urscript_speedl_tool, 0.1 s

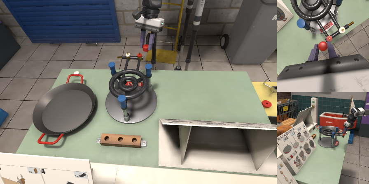R 7 424 587, -17 94 -29, -87 0 49, 29. Base. Camera 616, -5 79 61, 100 7 0

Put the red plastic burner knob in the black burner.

speedl(in_tool([-0.003, 0.054, -0.002, -0.03, 0.02, 0.06]), a=5)
rq_move(208)
set_base([0.000, 0.000, 0.00])
